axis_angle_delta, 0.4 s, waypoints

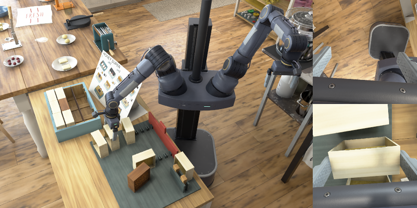R 394 -483 114, 7 -13 -99, -87 -50 0, 107. L 363 330 455, 0 0 -100, 0 -100 0, 110. Base. Camera 1408 -217 1314, -72 -1 -70, -4 100 2

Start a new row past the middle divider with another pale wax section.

right position: -0.5 -0.5 4.6; rotation: 0.53 -0.60 -0.60 0.1; gripper: 9.8
left position: 0.0 0.0 0.0
base: 0.0 0.0 0.0
